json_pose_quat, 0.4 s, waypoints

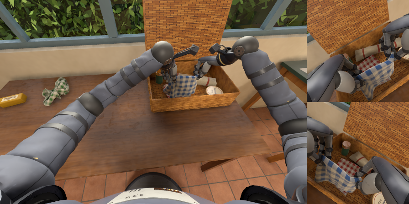R 588 -217 208, -12 27 -96, 97 25 -5, 4, tips 8 42 123, 21 49 125, 4 72 124, -12 55 121, -28 89 109. L 575 -103 208, -5 -29 -96, -100 2 4, 0, tips 17 -35 125, 25 -50 126, 4 -50 126, -12 -48 122, -27 -49 109. Base. Head 0 52. Camera 125 0 594, 62 0 -79, 0 -100 0
{"right": {"position": [0.588, -0.217, 0.208], "rotation": [0.130, -0.609, -0.779, -0.071], "gripper": 0.004, "thumb": [0.008, 0.042, 0.123], "index": [0.021, 0.049, 0.125], "middle": [0.004, 0.072, 0.124], "ring": [-0.012, 0.055, 0.121], "little": [-0.028, 0.089, 0.109]}, "left": {"position": [0.575, -0.103, 0.208], "rotation": [0.121, 0.694, -0.704, 0.088], "gripper": 0.000, "thumb": [0.017, -0.035, 0.125], "index": [0.025, -0.050, 0.126], "middle": [0.004, -0.050, 0.126], "ring": [-0.012, -0.048, 0.122], "little": [-0.027, -0.049, 0.109]}, "base": [0.000, 0.000, 0.000], "head": [0.001, 0.907]}

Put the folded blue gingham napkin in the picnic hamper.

{"right": {"position": [0.568, -0.219, 0.155], "rotation": [0.188, -0.616, -0.765, 0.004], "gripper": 0.000, "thumb": [0.016, 0.048, 0.121], "index": [0.020, 0.041, 0.122], "little": [-0.028, 0.090, 0.108]}, "left": {"position": [0.555, -0.105, 0.155], "rotation": [0.187, 0.699, -0.690, 0.018], "thumb": [0.017, -0.060, 0.116], "index": [0.019, -0.035, 0.120], "middle": [0.005, -0.043, 0.122]}}
